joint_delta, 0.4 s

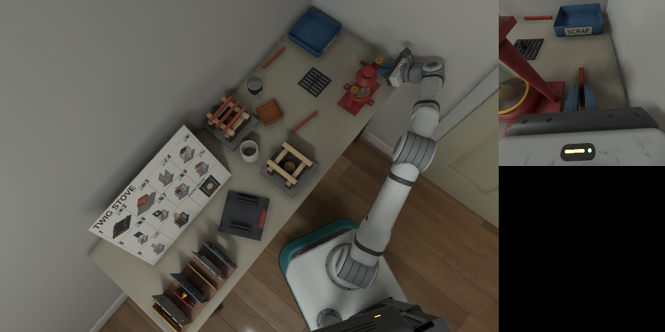R joints 49 52 67 61 65 72, 663 -427 19, 71 40 -58, 49 -87 0, 10. Torso joints 302. Camera 142 218 1340, 28 -4 -96, -42 -90 -9

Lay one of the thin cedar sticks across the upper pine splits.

R501479502496497515496
